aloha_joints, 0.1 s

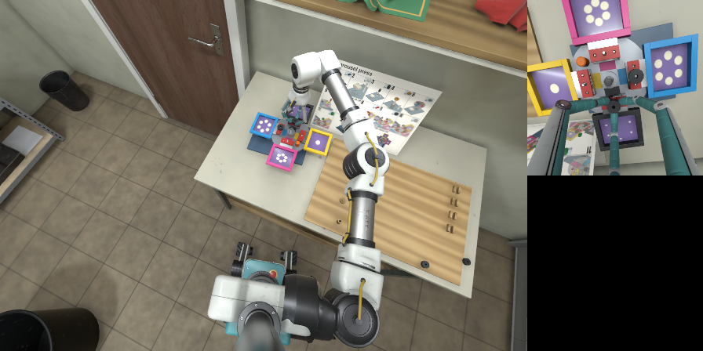R joints 98 10 -82 39 -96 96 171, 736 -34 104, 0 -1 -100, 78 63 0, 21, tips 0 -18 199, 13 7 199, -16 7 199. Torso joints 260. Base. Camera 137 4 958, 35 6 -93, 16 -99 0
[1.716, 0.168, -1.433, 0.688, -1.674, 1.681, 2.978, 0.12, 0.000, -0.018, 0.199, 0.013, 0.007, 0.199, -0.016, 0.007, 0.199, 0.260, 0.000, 0.000, 0.000]

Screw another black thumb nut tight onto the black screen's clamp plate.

[1.715, 0.168, -1.430, 0.685, -1.667, 1.679, 2.879, 0.04, 0.000, -0.019, 0.199, 0.012, 0.007, 0.199, -0.016, 0.006, 0.199, 0.260, 0.000, 0.000, 0.000]
